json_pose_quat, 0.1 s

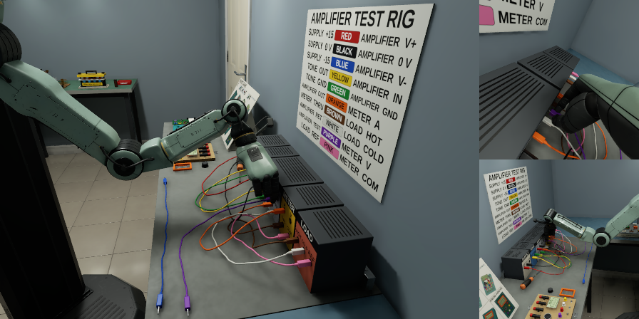R 670 342 105, 14 16 -98, 74 -67 0, 0, tips 18 44 148, 21 70 151, 8 54 76, -13 52 67. Base. Camera 944 -334 576, -44 78 -44, 87 49 1
{"arm": {"position": [0.670, 0.342, 0.105], "rotation": [0.044, -0.909, -0.402, -0.098], "gripper": 0.000, "thumb": [0.018, 0.044, 0.148], "index": [0.021, 0.070, 0.151], "middle": [0.008, 0.054, 0.076], "ring": [-0.013, 0.052, 0.067]}, "base": [0.000, 0.000, 0.000]}

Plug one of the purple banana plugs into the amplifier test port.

{"arm": {"position": [0.669, 0.343, 0.104], "rotation": [0.064, -0.906, -0.384, -0.166], "thumb": [0.020, 0.044, 0.148], "index": [0.022, 0.071, 0.151], "middle": [0.008, 0.054, 0.075], "ring": [-0.013, 0.051, 0.067]}}
